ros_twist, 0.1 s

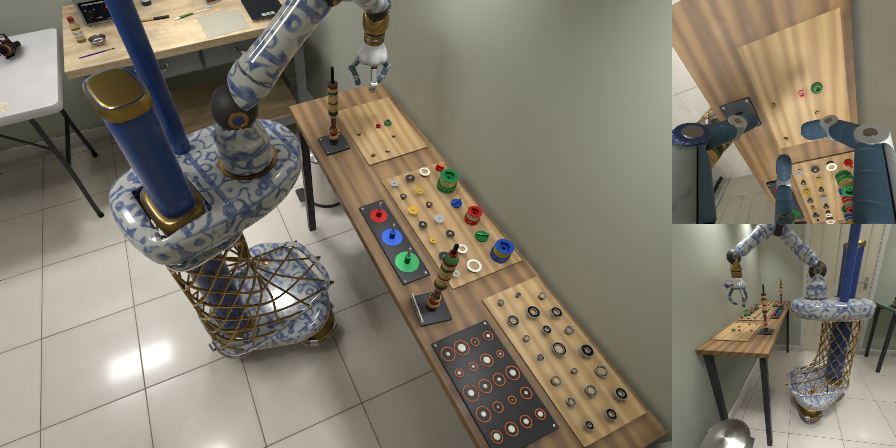R 546 43 966, -2 0 -100, 43 -90 -1, 49, tips 0 -41 143, 25 14 133, -24 14 133. Base. Camera -251 -774 1760, 37 46 -81, 77 -63 -1

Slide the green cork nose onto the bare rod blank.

twist: {linear: {x: 0.137, y: -0.017, z: -0.183}, angular: {x: 0.00, y: 0.00, z: 0.00}}
gripper: {position: 0.039}
thumb: {thumb_x: 0.000, thumb_y: 0.046, thumb_z: -0.027}
index: {index_x: -0.035, index_y: -0.016, index_z: 0.001}
middle: {middle_x: 0.035, middle_y: -0.024, middle_z: 0.001}
cmd_vel: {linear: {x: 0.000, y: 0.000}, angular: {z: 0.00}}
